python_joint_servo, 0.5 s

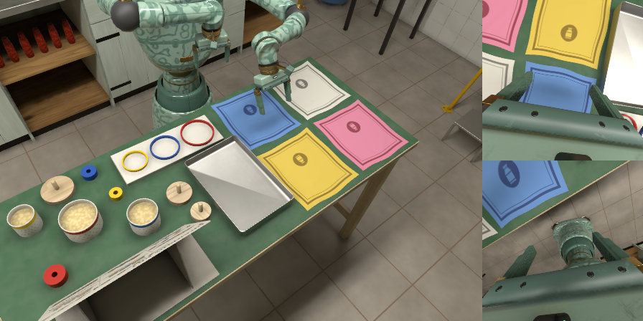R joints 119 3 -99 109 -101 91 -104, 344 52 983, 0 0 -100, 0 -100 0, 110. L joints 91 33 -74 90 94 -111 -76, 630 192 976, 42 10 -90, 25 -97 1, 110. Torso joints 274. Base. Camera 1462 -314 1905, -55 26 -80, 36 93 5
right.servo_j([2.081, 0.052, -1.729, 1.911, -1.768, 1.593, -1.816])
right.gripper.move(0.110)
left.servo_j([1.582, 0.573, -1.290, 1.573, 1.645, -1.939, -1.330])
left.gripper.move(0.110)
torso.move(0.274)
base.move(0.000, 0.000, 0.000)

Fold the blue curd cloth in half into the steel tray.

right.servo_j([2.096, -0.029, -1.770, 1.822, -1.841, 1.554, -1.851])
right.gripper.move(0.079)
left.servo_j([1.541, 0.565, -1.293, 1.559, 1.590, -1.895, -1.360])
left.gripper.move(0.079)
